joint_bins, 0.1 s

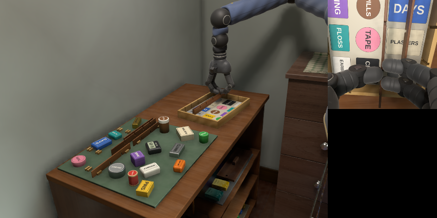R joints 117 67 -124 122 -79 4 161, 590 -457 64, -2 -2 -100, 95 -32 -1, 0, tips 0 -11 159, 15 9 160, -15 9 160. Torso joints 586. Camera 322 902 597, 36 -84 -40, -93 -36 -7

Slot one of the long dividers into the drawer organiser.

127 128 128 128 128 128 128 0 128 128 128 128 128 128 128 128 128 128
